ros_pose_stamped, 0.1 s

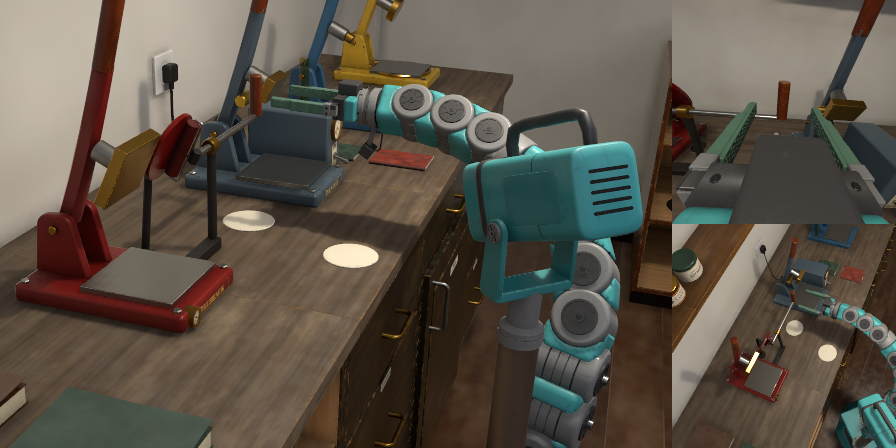R 596 192 1048, 71 70 1, 70 -71 -1, 80. Camera -856 856 1485, 81 -43 -39, -46 -89 4
pose: {position: {x: 0.5960, y: 0.1916, z: 1.0479}, orientation: {x: -0.653, y: -0.265, z: -0.656, w: 0.271}}
gripper: {position: 0.0800}

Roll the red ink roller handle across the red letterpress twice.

pose: {position: {x: 0.5671, y: 0.1653, z: 1.0485}, orientation: {x: -0.654, y: -0.267, z: -0.653, w: 0.272}}
